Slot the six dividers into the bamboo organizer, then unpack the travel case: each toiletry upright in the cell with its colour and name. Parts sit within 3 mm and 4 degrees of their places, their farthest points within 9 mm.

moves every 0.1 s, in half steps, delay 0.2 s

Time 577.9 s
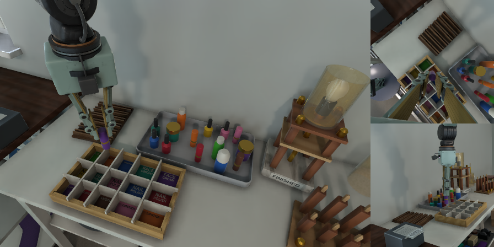C541 R445605354498600508589498546022e409419301

R440516415497474502500
R452520433497478502500
R468520454495484503500
R484516479
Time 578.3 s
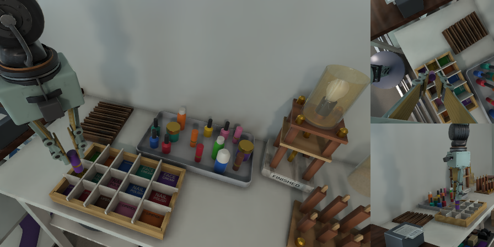C541 R431609333497600508576497565022e406414294

R496510493
hold
R501502502500500500500
hold
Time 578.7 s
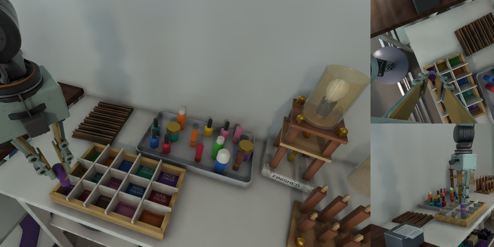C541 R428612328495600505573500569022e407415295

hold
R498514501
R498530501
R498542501
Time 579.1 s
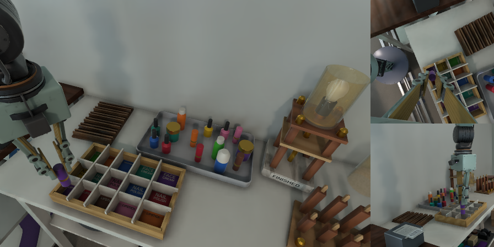C541 R428612329495600505573500569022e408416297

R500544500502500499500
R500538500
R500528500
R500514500
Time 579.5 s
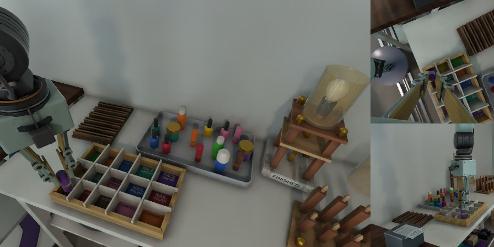C541 R427621329495600505573500569022e414423303

R500508500500500500510
R499504498500500500508
hold
hold
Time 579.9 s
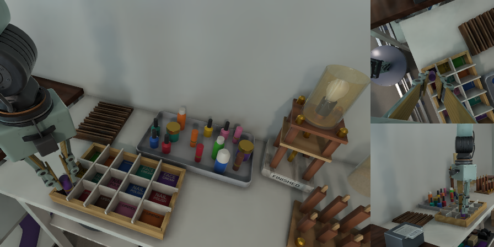C541 R427624329496600506573499569027e415424305

hold
hold
R500476500
R501450502
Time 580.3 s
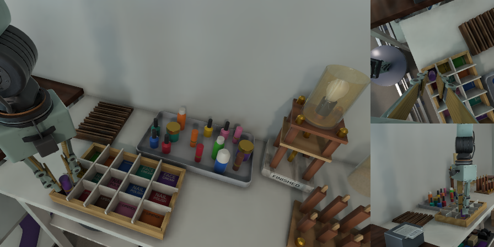C541 R427624329496600506573499569031e415424305

R506424501
R519416507
R551438520498502501500
R583474532497504499500
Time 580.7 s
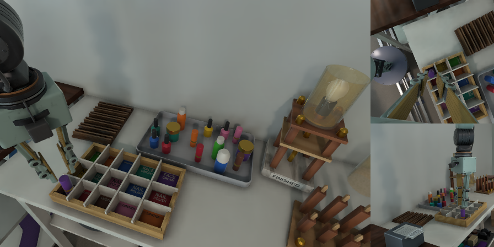C541 R429610329496600506573499569031e406414294

R598498541497504499500
R600500540499504498504
R604506542499504498500
R602508543498504497500
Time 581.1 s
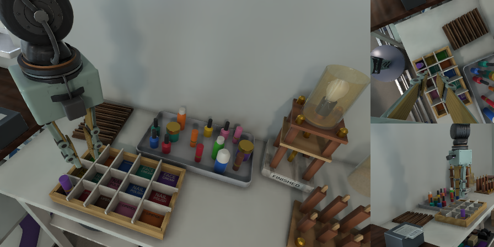C541 R448606337496600504575500567031e414417294

R600506540500506496500
R600504540501506494500
R600506540500504493500
R599506543500504493500
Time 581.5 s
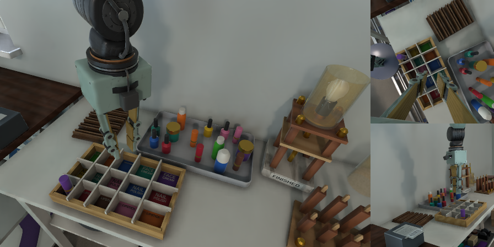C541 R470607346495600503577502564035e425425298

R601508542
R603506541501504494500
R601508542500504496500
R599510543500504496500
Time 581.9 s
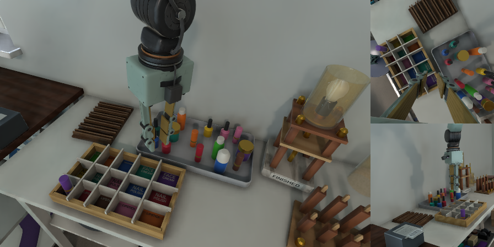C541 R492608355497600501579502562035e435435302

R601512542500504493500
R596514538500504493500
R576518532501504494500
R550522522
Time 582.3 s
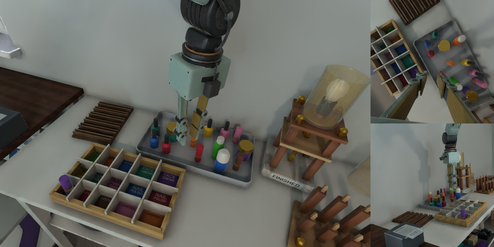C541 R513610363498600499581502559035e446448307

R525516513
R508510505
hold
hold
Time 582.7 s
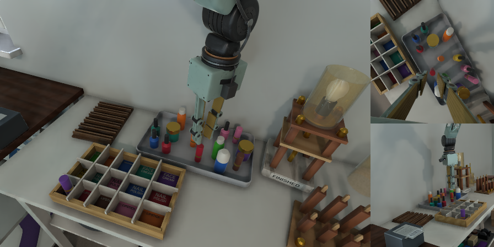C541 R520613366499600500581501558035e450454309

R501500502
hold
R500504500
R500524500
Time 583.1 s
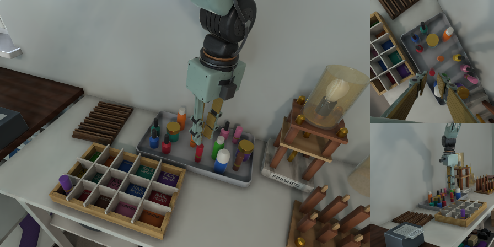C541 R521613366500600500581500558035e450453309

R499546503
R500556504
R501548502
R500534500
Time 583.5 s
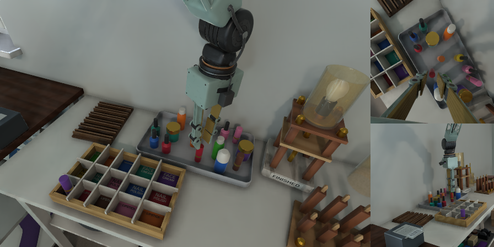C541 R521622367499600500581500558035e453458311

R500520500
hold
hold
hold
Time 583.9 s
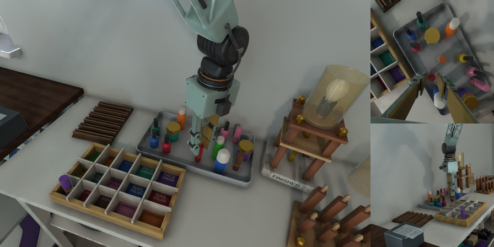C541 R521626367500600500581500558035e454461312

R500500500500500500479
hold
hold
hold
hold
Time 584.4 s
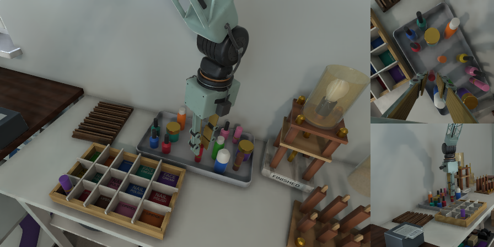C541 R521626367500600500581500558023e454461312

hold
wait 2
R493478497
R482454490
R454438477
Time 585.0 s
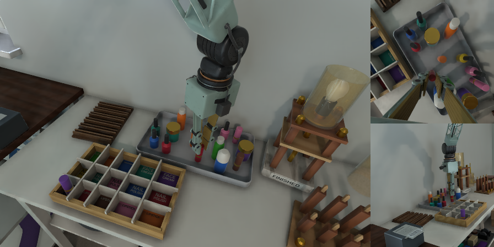C541 R520625366500600500581500558022e453459312

R429446465
R411456455
R404468450
R402480449
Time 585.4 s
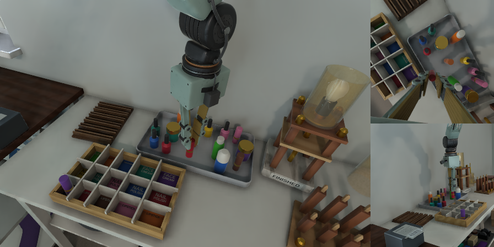C541 R506613359502600502581498558022e442443306

R402486449
R401492450
R399494451
R400496448
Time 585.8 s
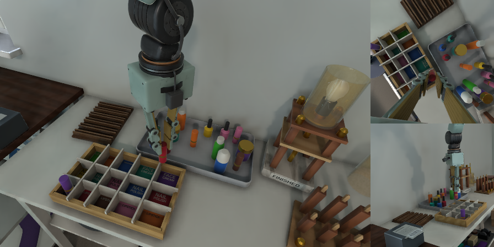C541 R485610348502600502581497558022e431430300

R400496448
R401498450
R401500450
R401502450
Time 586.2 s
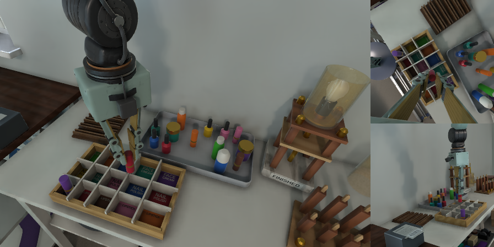C541 R463609337502600502581498558022e420421296

R404504450498500504500
R422510460
R447514473
R475514487
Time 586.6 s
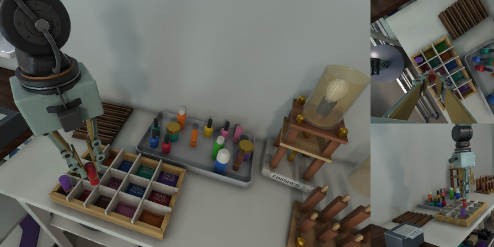C541 R443610327502600502581497558022e411416293

R493510497
R500506500
hold
hold
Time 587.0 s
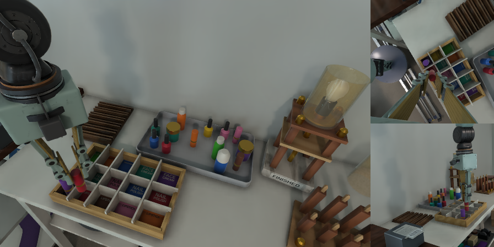C541 R439612325500600500581500558022e411417295

hold
R501514502502500499500
R501530502502500496500
R500544500
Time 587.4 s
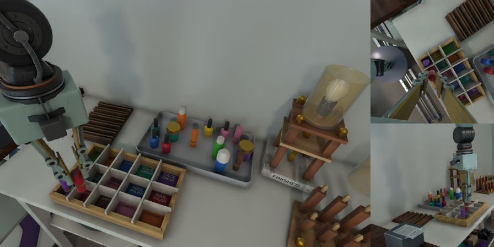C541 R439613326500600501581499558022e412417295

R499546498
R500538500
R500526500
R500516500
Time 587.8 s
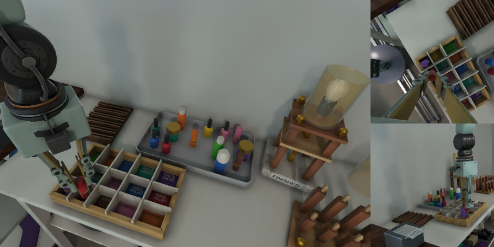C541 R439622326502600501581498558022e417424302

R500510500500500500510
R500504500500500500508
hold
hold
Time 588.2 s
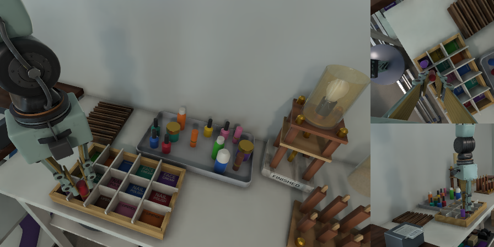C541 R439625326502600501581498558026e419425304

hold
hold
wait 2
R500474500
R502446499
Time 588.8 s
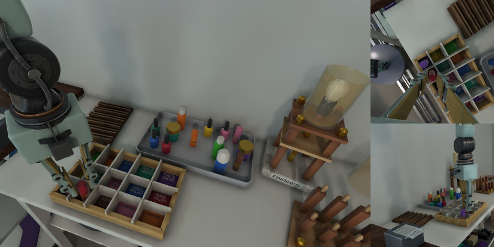C541 R439625326502600501581498558030e419425304

R508420502500504500500
R524414508500508500500
R559440517498518501500
R591478527499530503500
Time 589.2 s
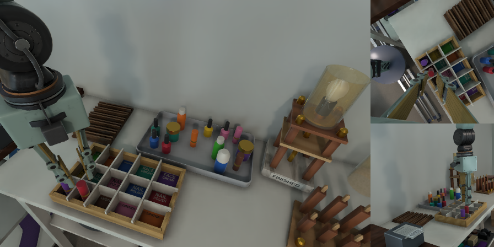C541 R442609326502600502583497556030e410415293

R610504534499536503500
R609504532500536500504
R610506534499536498500
R609508532501536497500
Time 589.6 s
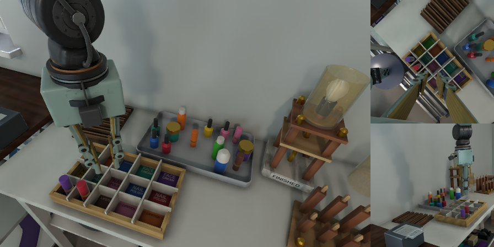C541 R463606333500600501594500534030e420419292

R611506531500536496500
R610506534500536496500
R610508534502536496500
R609506532502536496500
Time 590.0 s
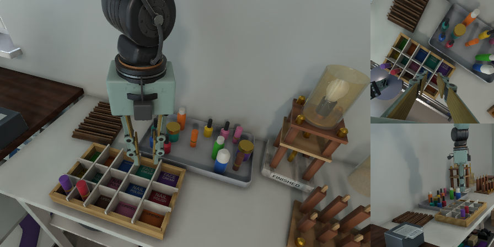C541 R487607340499600499600501507034e432429295

R609506532501536494500
R610508534501534494500
R609508532502534496500
R611510531502536496500
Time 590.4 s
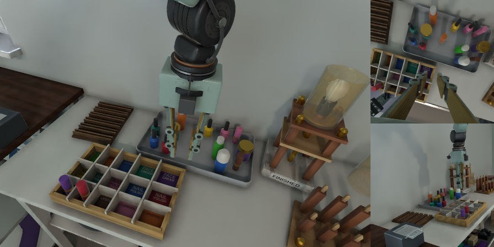C541 R510608347499600499598501481034e444439298

R612512533502536496500
R610512534502536496500
R610514534501536494500
R604516532501534494500
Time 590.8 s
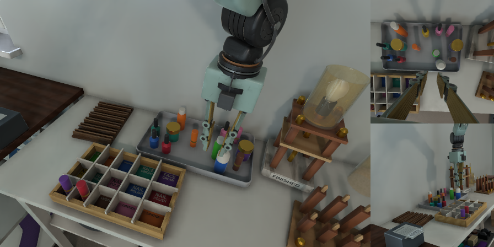C541 R534610353498600500589502455034e457454301

R584520527502528496500
R559522517502520496500
R532518508
R512512504
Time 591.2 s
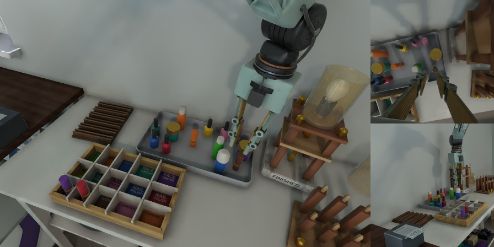C541 R552613359497600499578502437034e467470304

hold
hold
hold
R500502500
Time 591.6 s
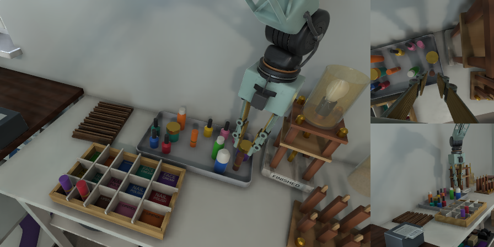C541 R553614359499600500578501437034e468470304

hold
hold
R500522500
R500542500
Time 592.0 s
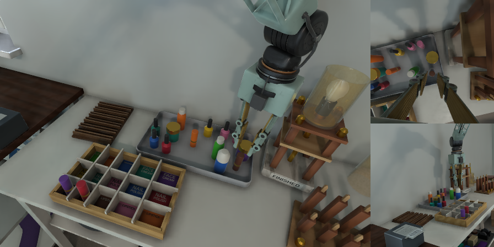C541 R553614359500600500578500437034e468470304

R500552500500502500500
R500544500
R501530502
R498520501
